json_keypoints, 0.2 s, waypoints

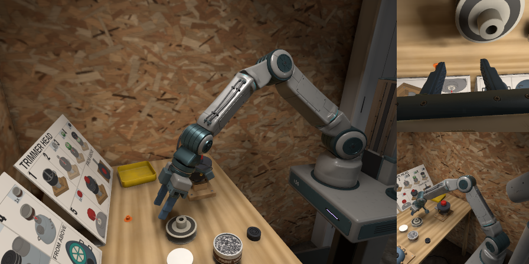R 729 96 911, 49 7 -87, -14 99 0, 54. Base. Camera 742 654 1341, -20 -92 -34, -98 21 0
{"arm": {"points": [670.8, 87.5, 1016.0, 734.3, 59.0, 911.5, 723.7, 132.6, 911.4]}, "base": [0.0, 0.0, 0.000]}

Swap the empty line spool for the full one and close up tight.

{"arm": {"points": [657.3, 91.2, 1022.9, 721.1, 63.3, 918.3, 709.8, 136.8, 918.2]}}
